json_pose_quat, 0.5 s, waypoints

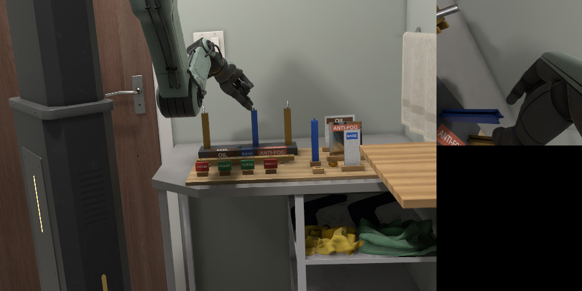R 627 420 189, 50 -35 -79, 65 76 7, 26, tips 19 25 149, 19 88 150, 8 52 90, -13 48 80. Base. Camera -390 -937 444, 53 82 -23, 83 -56 -7
{"arm": {"position": [0.627, 0.420, 0.189], "rotation": [0.316, 0.338, 0.883, -0.080], "gripper": 0.026, "thumb": [0.019, 0.025, 0.149], "index": [0.019, 0.088, 0.150], "middle": [0.008, 0.052, 0.090], "ring": [-0.013, 0.048, 0.080]}, "base": [0.000, 0.000, 0.000]}

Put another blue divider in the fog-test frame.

{"arm": {"position": [0.623, 0.331, 0.231], "rotation": [0.310, 0.333, 0.886, -0.089], "gripper": 0.029, "thumb": [0.019, 0.022, 0.149], "index": [0.019, 0.090, 0.150], "ring": [-0.013, 0.048, 0.079]}}
